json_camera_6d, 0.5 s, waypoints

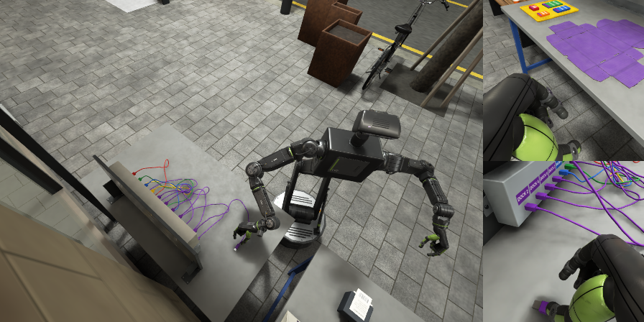R -15 429 1215, -41 84 34, -81 -51 29, 18, tips 15 23 125, 15 70 126, 6 43 74, -10 40 66, -22 39 60. L 950 459 1148, -56 70 45, -54 -72 45, 18, tips 15 -24 124, 15 -70 125, 7 -43 74, -10 -41 66, -21 -39 59. Base. Camera 1310, 8 -56 -82
{"right": {"position": [-0.015, 0.429, 1.215], "rotation": [-0.419, 0.159, -0.894, -0.809, -0.513, 0.288], "gripper": 0.018, "thumb": [0.015, 0.023, 0.125], "index": [0.015, 0.070, 0.126], "middle": [0.006, 0.043, 0.074], "ring": [-0.010, 0.040, 0.066], "little": [-0.022, 0.039, 0.060]}, "left": {"position": [0.950, 0.459, 1.148], "rotation": [-0.632, -0.007, -0.775, -0.537, -0.716, 0.445], "gripper": 0.018, "thumb": [0.015, -0.024, 0.124], "index": [0.015, -0.070, 0.125], "middle": [0.007, -0.043, 0.074], "ring": [-0.010, -0.041, 0.066], "little": [-0.021, -0.039, 0.059]}, "base": [0.000, 0.000, 0.000]}

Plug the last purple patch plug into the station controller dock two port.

{"right": {"position": [0.002, 0.446, 1.228], "rotation": [-0.422, 0.176, -0.889, -0.811, -0.512, 0.284], "gripper": 0.018, "thumb": [0.015, 0.024, 0.125], "index": [0.015, 0.070, 0.126], "middle": [0.006, 0.043, 0.074], "ring": [-0.010, 0.040, 0.066], "little": [-0.021, 0.039, 0.060]}, "left": {"position": [0.950, 0.459, 1.148], "rotation": [-0.632, -0.008, -0.775, -0.537, -0.717, 0.445], "gripper": 0.018, "thumb": [0.015, -0.024, 0.124], "index": [0.015, -0.070, 0.125], "middle": [0.007, -0.043, 0.074], "ring": [-0.010, -0.041, 0.066], "little": [-0.022, -0.039, 0.059]}, "base": [0.000, 0.000, 0.000]}
